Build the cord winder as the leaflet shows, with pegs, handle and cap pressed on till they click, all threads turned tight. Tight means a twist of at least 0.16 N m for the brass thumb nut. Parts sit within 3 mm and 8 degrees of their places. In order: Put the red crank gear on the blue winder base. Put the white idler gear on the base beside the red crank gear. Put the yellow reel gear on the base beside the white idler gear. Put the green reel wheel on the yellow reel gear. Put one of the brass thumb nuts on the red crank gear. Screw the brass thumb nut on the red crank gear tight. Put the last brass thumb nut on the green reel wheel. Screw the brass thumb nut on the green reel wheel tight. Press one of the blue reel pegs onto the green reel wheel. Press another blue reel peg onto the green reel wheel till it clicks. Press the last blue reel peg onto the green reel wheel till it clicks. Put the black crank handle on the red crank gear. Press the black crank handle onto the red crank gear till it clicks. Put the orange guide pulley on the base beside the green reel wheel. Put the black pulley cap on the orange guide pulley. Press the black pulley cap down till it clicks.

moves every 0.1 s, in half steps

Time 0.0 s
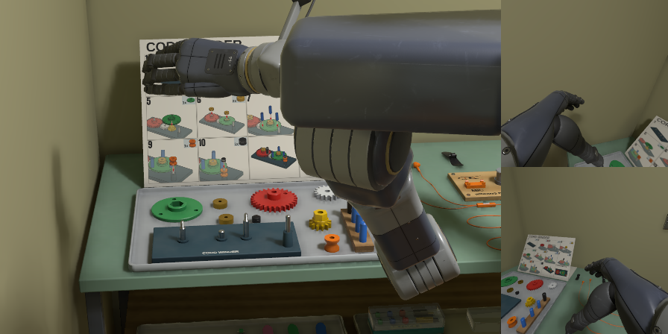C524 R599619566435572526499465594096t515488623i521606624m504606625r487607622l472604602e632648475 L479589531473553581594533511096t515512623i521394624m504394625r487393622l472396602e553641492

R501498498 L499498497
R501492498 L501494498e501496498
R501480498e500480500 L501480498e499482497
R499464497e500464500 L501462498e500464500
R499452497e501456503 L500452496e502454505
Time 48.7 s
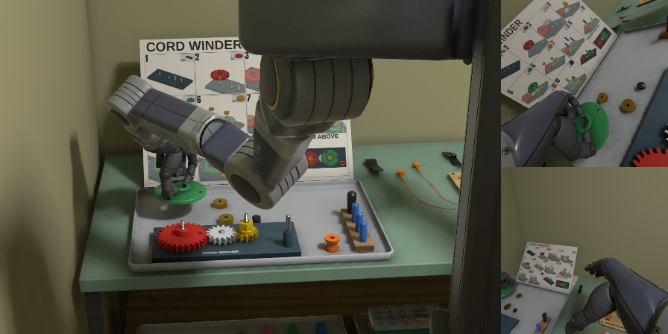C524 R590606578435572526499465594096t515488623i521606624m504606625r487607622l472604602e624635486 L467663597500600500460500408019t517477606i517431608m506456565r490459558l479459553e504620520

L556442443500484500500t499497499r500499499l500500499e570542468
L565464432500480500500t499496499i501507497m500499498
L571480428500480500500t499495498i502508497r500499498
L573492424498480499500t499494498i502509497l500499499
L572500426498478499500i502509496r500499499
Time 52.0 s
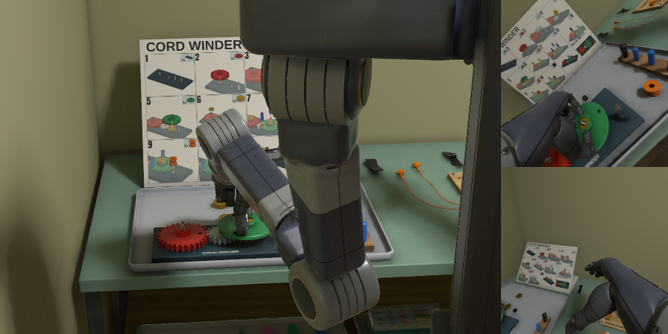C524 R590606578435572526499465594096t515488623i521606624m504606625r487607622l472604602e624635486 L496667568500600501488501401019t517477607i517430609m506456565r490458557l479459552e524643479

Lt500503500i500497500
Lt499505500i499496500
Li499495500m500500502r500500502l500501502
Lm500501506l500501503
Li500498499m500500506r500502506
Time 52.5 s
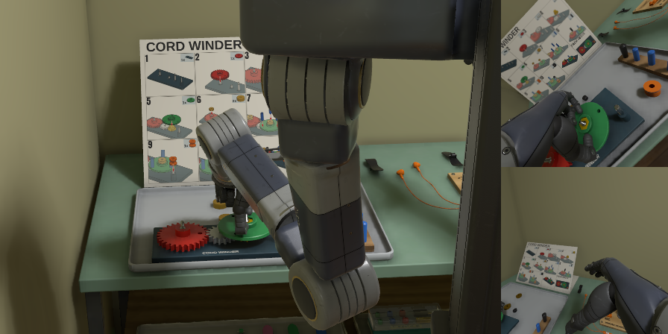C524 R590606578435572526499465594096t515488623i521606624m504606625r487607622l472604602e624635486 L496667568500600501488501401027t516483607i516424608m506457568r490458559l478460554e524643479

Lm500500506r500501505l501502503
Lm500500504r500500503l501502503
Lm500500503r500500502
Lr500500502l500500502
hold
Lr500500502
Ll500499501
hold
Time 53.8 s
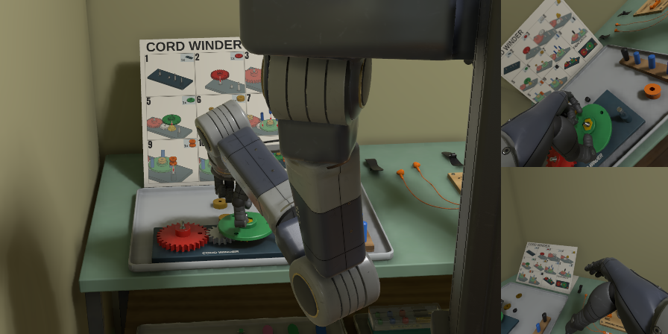C524 R590606578435572526499465594096t515488623i521606624m504606625r487607622l472604602e624635486 L496663567500600501488501401027t516483607i516424608m506456574r490459566l478461560e525643480

L501466498
L501476498
L501488498
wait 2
Lt501500501i500499502m500500501
Lt502504508i500493510m499499512
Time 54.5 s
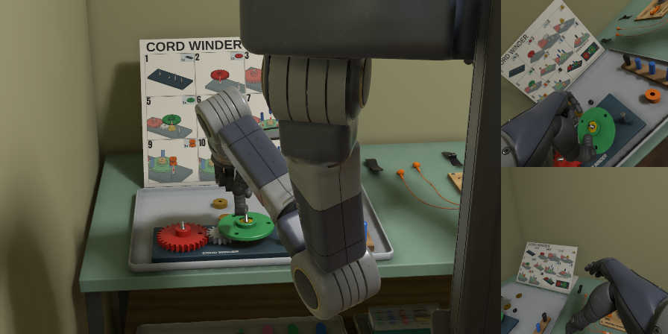C524 R590606578435572526499465594096t515488623i521606624m504606625r487607622l472604602e624635486 L496659568500600501488501401027t516483607i516424608m506456574r490459566l478461560e525642483

Lt502514515i502482516m498487534
Lt501523515i504475513m499456547
Lt498524508i507480506m501443536
Lt499516501m502459515
Lt498507499i504497500m502475502
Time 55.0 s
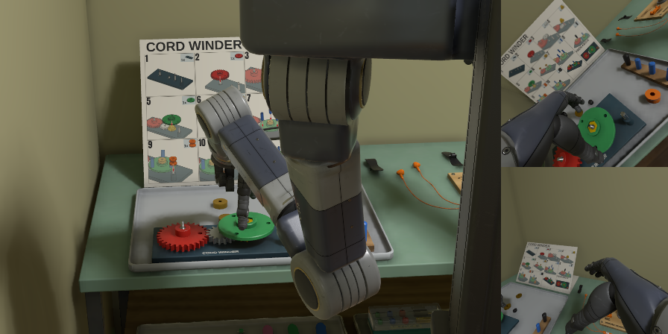C524 R590606578435572526499465594096t515488623i521606624m504606625r487607622l472604602e624635486 L496659568500600501488501401095t517510624i522395624m506404626r490459566l478461560e525642483

hold
hold
Lm500499499
L501492498t499492501i500509500m500508499
L499480497t499488502i500512501m500512500
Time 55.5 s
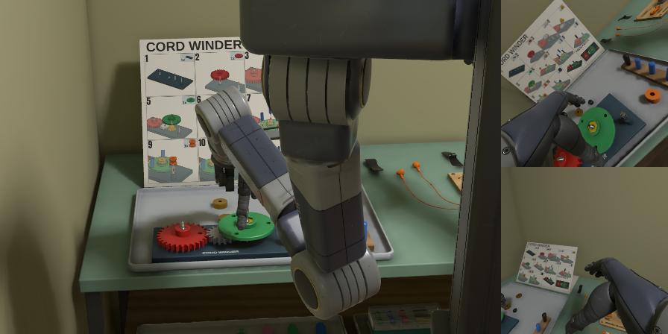C524 R590606578435572526499465594096t515488623i521606624m504606625r487607622l472604602e624635486 L496658568500600501488501401096t515510624i524398625m507396625r490459566l478461560e525642483

L496466505500496500500t500487501i500512500m500512500e511490531
L493454517500488500500t500488500i500511500m500512500e515484547
L492454525502474501500t500490500i500511500m500512500e515486541
L490470524502454501500t500489500i500511500m500512500e518492520
L489484521502440501500t500489500i500511500m500512500
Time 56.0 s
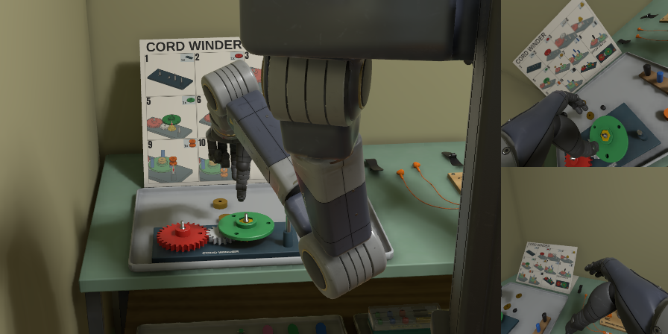C524 R590606578435572526499465594096t515488623i521606624m504606625r487607622l472604602e624635487 L494649572500600501509501400059t515491625i524418626m506416625r490459566l478461560e529639492

L488488523502436501500t500490500i500505500m500505500
L488494528502436501500t500498500i500504500m500505500
L487498531502434501500t500497500m500503500
L487504531502434501500t500499500i500503500m500502500
L488510530501436503500t501493499i500505499m500503499r500500498l500500498
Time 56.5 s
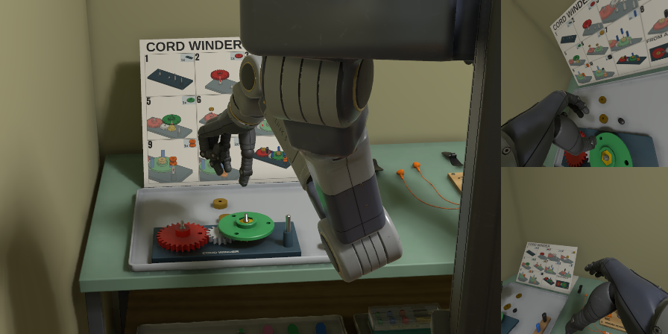C524 R590606578435572526499465594096t515488623i521606624m504606625r487607622l472604602e624635487 L490648580499600502564503424042t515482625i524425626m506425625r490459566l478461560e535636497

L487518525501436503500t500498500i500501500m500501500r500501500l501500500
L490522520501438503500i500499500
L491532516502454501500r500500501l500500501
L491546516502476501500t500501500
L493558512
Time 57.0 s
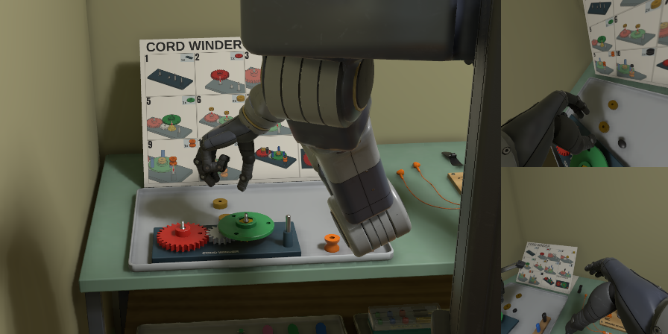C524 R590606578435572526499465594096t515488623i521606624m504606625r487607622l472604602e624635487 L488656587497600502591504460039t515480625i524426625m506426625r490460566l479461560e538631504

L495562507
L497554503
L500536500
L501520498
L501510498
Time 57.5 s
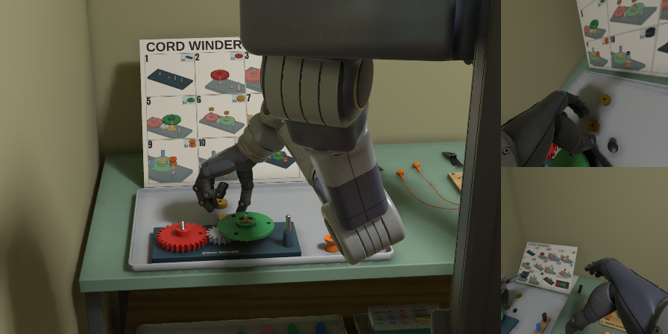C524 R590606578435572526499465594096t515488623i521606624m504606625r487607622l472604602e624635487 L487669588496600502592504460040t515481625i524426625m506426625r490460566l478461560e536633502

hold
L499498497
hold
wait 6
L502498501
L504500502
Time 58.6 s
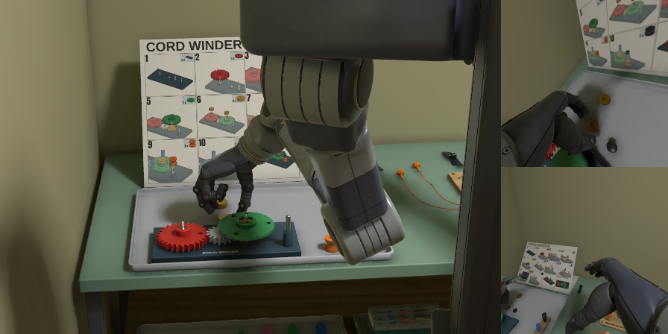C524 R590606578435572526499465594096t515488623i521606624m504606625r487607622l472604602e624635487 L487669588496600502592504460040t515481625i524426625m506426625r490460566l478461560e536633502

L506500502
L504502502
L503506499
L499510497t500496500i500501500m500501500
L499510497t500492498i500504499m500504499r500500498l500500498
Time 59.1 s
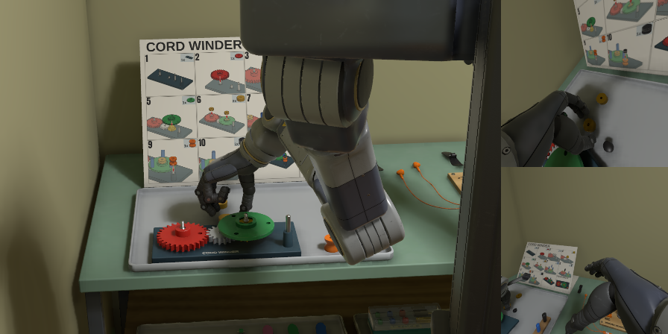C524 R590606578435572526499465594096t515488623i521606624m504606625r487607622l472604602e624635487 L488671589496600502592504460037t515479625i524427625m506426625r490460566l478461560e536633502

L499508497t500494500i500505500m500505500r500500499l501500500
L501508498t500496500i500504500m500505500
L501508498i500504501m500504501r500500501l500500501
Lt500497500i500505500m500505500
Lt500496500i500505500m500505500
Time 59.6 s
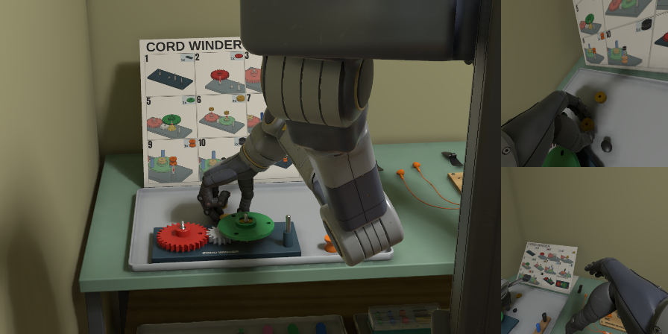C524 R590606578435572526499465594096t515488623i521606624m504606625r487607622l472604602e624635487 L488673589496600502592504460024t515473624i524434626m506434626r490460566l479461560e536633501

Lt500496500i500506500m500506500
Lt499500500i500505500m500500499
Lt500497499i500501499m500502499
Lt501491498i499503499m500504498r500500498l500500499
Lt501485496i499505498m500507498r500500497l501500497
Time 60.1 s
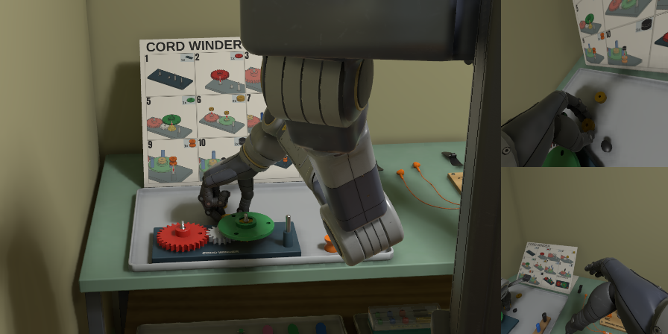C524 R590606578435572526499465594096t515488623i521606624m504606625r487607622l472604602e624635487 L488673589497600502592504460021t515473624i524437625m507436625r490460565l478461559e536633501

Lt501484496i499507498m499507498
Lr500500497l501499497
Lr500500497l501499497
hold
Lr500500497l500500498
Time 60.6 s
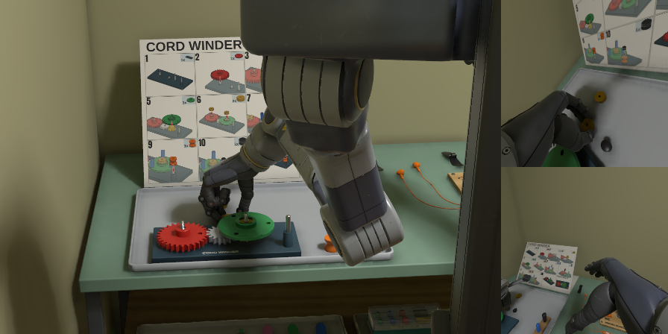C524 R590606578435572526499465594096t515488623i521606624m504606625r487607622l472604602e624635487 L488673589497600502592504460020t515472624i524437625m506436625r491460561l479460555e536633501

L499492497
L499478497t501485496r499500497l500500498e508492506
L495456491
L487434479499496502500
L483436473499478502500m500507497r500499499l500499499
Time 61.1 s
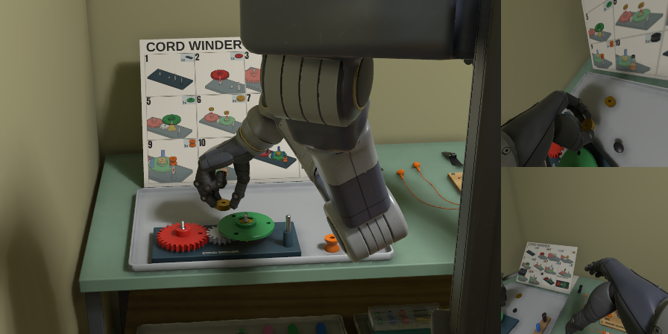C524 R590606578435572526499465594096t515488623i521606624m504606625r487607622l472604602e624635486 L485663586496600502593505463020t515472624i524437625m506436625r490460558l479460552e537632502

L483456473500452500500
L482476475500436500500
L480486474500430500500r500499499l500499499
L477490471500428500500
L475492466500428500500
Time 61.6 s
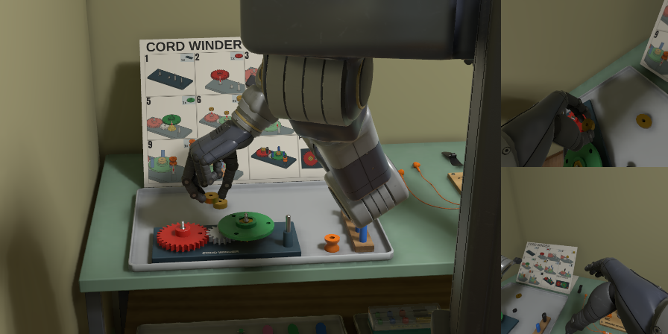C524 R590606578435572526499465594096t515488623i521606624m504606625r487607622l472604602e624635486 L480658579496600499597504524020t515472624i524437625m506436625r490459556l478458551e538624512

L474496463500428500500r500498499
L474498463500430500500
L475500466500430500500
L477500471500430500500
L481500473500432500500e464454546
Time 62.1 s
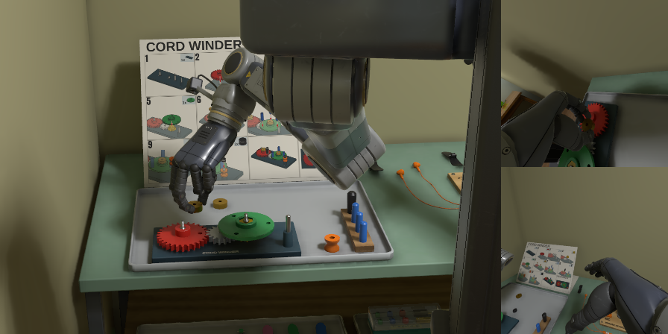C524 R590606578435572526499465594096t515488623i521606624m504606625r487607622l472604602e624635486 L473658571497600497561504579020t515472624i524437625m506436625r490457556l478458551e531615524

L482500475500436500500
L484502476500452500500
L484508476500478500500
L489508480
L496504490
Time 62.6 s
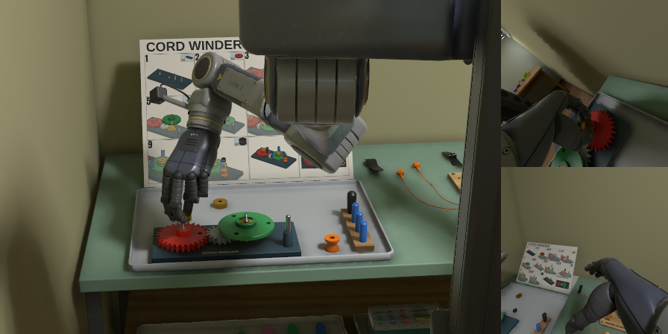C524 R590606578435572526499465594096t515488623i521606624m504606625r487607622l472604602e624635486 L469659565498600496537504593020t515472624i524437625m506436625r490457556l478458551e525611528

L500500496
hold
hold
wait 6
L499500497501500498500
L497502497500500496500
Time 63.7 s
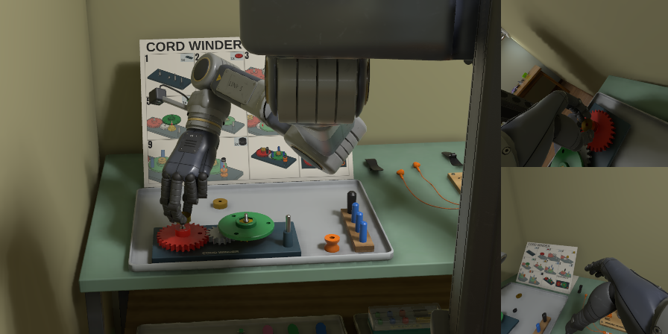C524 R590606578435572526499465594096t515488623i521606624m504606625r487607622l472604602e624635487 L469660565499600496538504593020t515472624i524437625m506436625r490457556l478458551e525611528

L499506497
L500508496
L502510496
L502508496
hold
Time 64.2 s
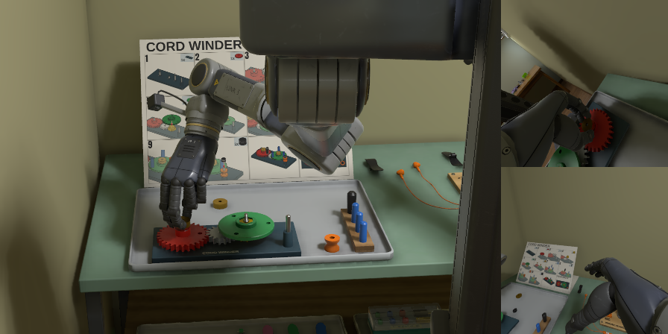C524 R590606578435572526499465594096t515488623i521606624m504606625r487607622l472604602e624635487 L469662565500600496538504593020t515472624i524437625m506437625r490457556l478458551e524611528

hold
L502500496500516500500t500485496i498507498m501506498
L502500496500540500500
L502500496502574501500
L502502496502602501500
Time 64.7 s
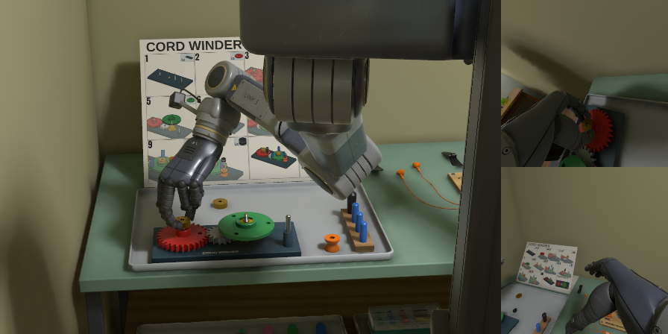C524 R590606578435572526499465594096t515488623i521606624m504606625r487607622l472604602e624635486 L469662565499600497571503571020t515472624i524437625m507436625r490457556l478458551e530618522

L502502496500616500500t499486496m500505498e543580403
L501502498500618500500
L499502497500618500500
L499500497499620502500
L499500497499618502500
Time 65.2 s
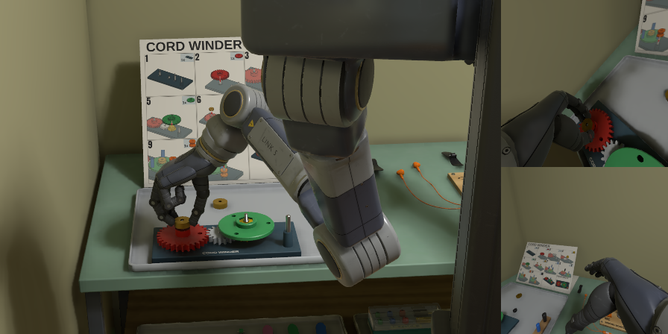C524 R590606578435572526499465594096t515488623i521606624m504606625r487607622l472604602e624635487 L469662565497600500595503470020t515472624i524437625m507436625r490457556l478458551e533637495

L499500497502614501500
L499500497502608501500
L499500497502604501500
L499500497502602501500
L499500497502602501500
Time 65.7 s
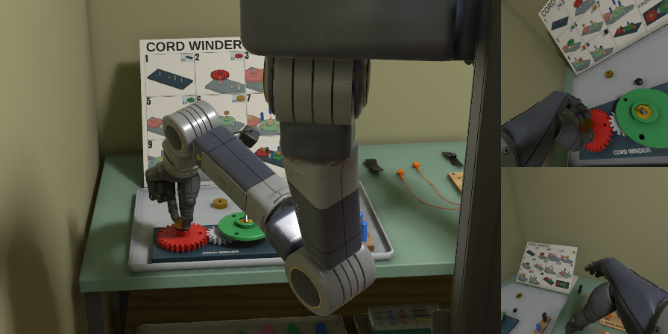C524 R590606578435572526499465594096t515488623i521606624m504606625r487607622l472604602e624635487 L469662565498600502528503404020t515472624i524437625m507436625r490457556l478458551e524642486

L499500497500604500500
L499502497501612498500
L498500499503608499500t500491498i499504499m500503499
L498498499503582499500t500498500i500501500m500501500
L499500497500546500500t500501500i500499500m500499500e473478534
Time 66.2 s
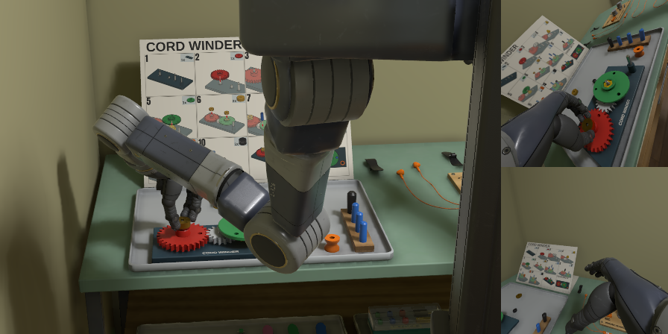C524 R590606578435572526499465594096t515488623i521606624m504606625r487607622l472604602e624635487 L469662565501600503445503416022t516473625i524436626m507436625r490457556l478458551e511636502

L499500497496504500500t499502500i500498500m500497500
L500500496493464501500t499503500i500497500m500496500
L502500496495422502500t500504500i500495500m500495500r500501501l500500501
L503500497497396501500t500502500i500495500r500502504l500502504
L503498497500392500500l500501503
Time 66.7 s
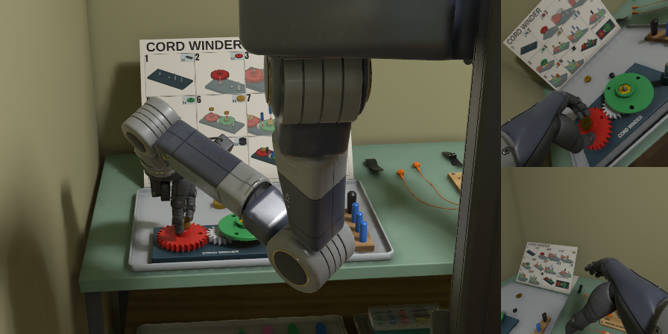C524 R590606578435572526499465594096t515488623i521606624m504606625r487607622l472604602e624635486 L469663565500600499501499400032t515477625i524430626m507430625r490459558l478460553e518639495

L503496499502396501500i500499500r500501507l501502505
L503498499501398503500r500501505l501500503
L503498499500398500500r500501504l500500503
L502498501500394500500r500500502l500500502e536490517
L502498501500390500500r500500502
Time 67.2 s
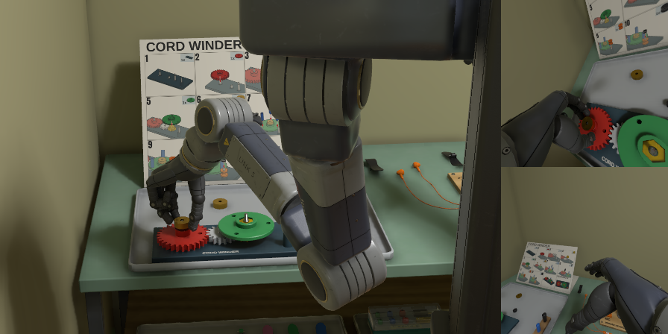C524 R590606578435572526499465594096t515488623i521606624m504606625r487607622l472604602e624635487 L469663565500600500583500444032t515477625i524429626m507430625r490460565l478460558e528641487

L504500502500388500500
L502500501500384500500l500500501
L500498500498382499500
L500498500498382499500
L500498500498380499500t500494500i500506500m499505500
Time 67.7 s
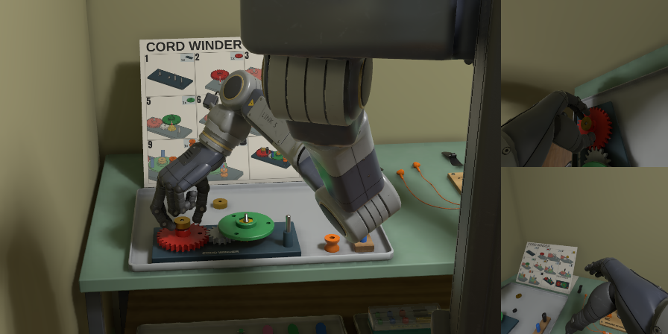C524 R590606578435572526499465594096t515488623i521606624m504606625r487607622l472604602e624635486 L470663565500600500593499537032t515477625i524429626m507430625r490460566l478460559e535628509

L499498497498380499500
L499496497500400500500t500495500i500506500m500505500
L498496499500432500500t500498499i499502499m500501499
L501496498t501494498i499503499m500502499r500500499l501500499
L503498497500510500500t501489497i499505498m500505498r500500497l501500497
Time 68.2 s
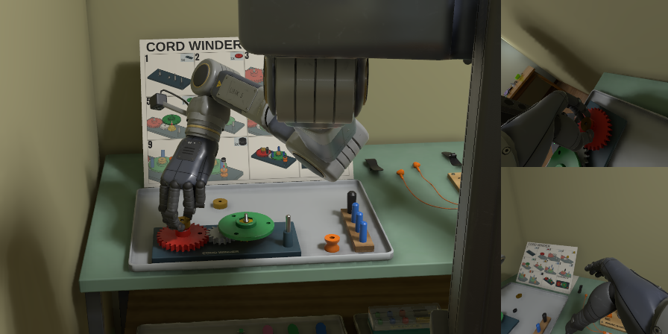C524 R590606578435572526499465594096t515488623i521606624m504606625r487607622l472604602e624635486 L469663566500600500543500590022t515471624i524435625m506433625r490460565l479460559e526613526

L503498497500550500500t502489497
L503498497502588501500t501489497i499507498m500506498r500500497e549560438
L502498494502610501500r500500497l500500498
L502498494500616500500l500499498
L502498496500618500500t499489497r500500497l501499498
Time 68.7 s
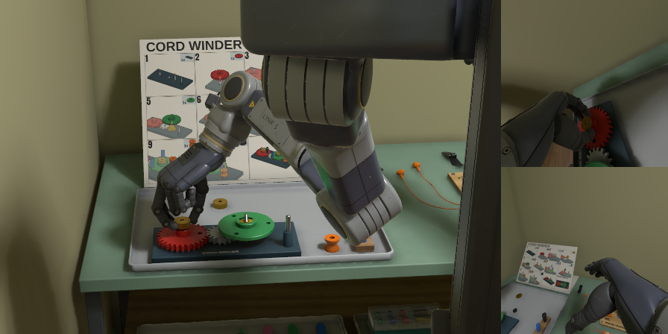C524 R590606578435572526499465594096t515488623i521606624m504606625r487607622l472604602e624635487 L470663565501600500597499523020t517470624i524435625m506434625r491460561l479460555e535629508

L502498496500618500500t498489497r500500497l500499498
L500498496500616500500
L500498496500614500500r499499498l500500498
L500498496503612499500
L500498496503606499500e457516469
